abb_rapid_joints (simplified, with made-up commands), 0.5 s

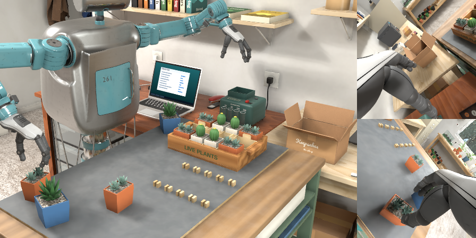R joints 74 109 -76 99 116 -48 -33, 370 -565 135, 1 1 -100, 97 26 1, 61, tips 15 9 125, 21 85 126, 4 85 126. L joints 93 82 -60 114 80 -82 32, 468 400 264, 0 0 -100, -100 0 0, 96, tips 15 12 123, 21 -106 124, 4 -106 125. Torso joints 298. Base. Camera 1350 -1190 695, -55 75 -37, 80 60 1
T_ROB_R: MoveAbsJ [74.1,109.0,-75.9,99.3,116.1,-47.5,-33.2], v10, fine, tool0;
T_ROB_R: g_MoveTo 61.0;
T_ROB_R: Set_thumb [15.2,8.8,124.5];
T_ROB_R: Set_index [20.9,84.9,125.8];
T_ROB_R: Set_middle [3.7,84.7,125.7];
T_ROB_L: MoveAbsJ [92.8,81.5,-60.1,114.1,79.8,-81.7,31.5], v10, fine, tool0;
T_ROB_L: g_MoveTo 96.0;
T_ROB_L: Set_thumb [15.2,12.0,123.1];
T_ROB_L: Set_index [21.2,-105.7,124.2];
T_ROB_L: Set_middle [4.1,-106.2,125.3];
Set_torso [297.9];
Set_base [0.0,0.0,0.0];

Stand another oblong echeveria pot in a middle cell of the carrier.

T_ROB_R: MoveAbsJ [72.8,107.8,-81.4,99.0,116.8,-41.6,-35.8], v80, fine, tool0;
T_ROB_R: g_MoveTo 61.4;
T_ROB_R: Set_thumb [15.3,8.5,124.5];
T_ROB_R: Set_index [20.9,85.1,125.8];
T_ROB_R: Set_middle [3.8,84.9,125.8];
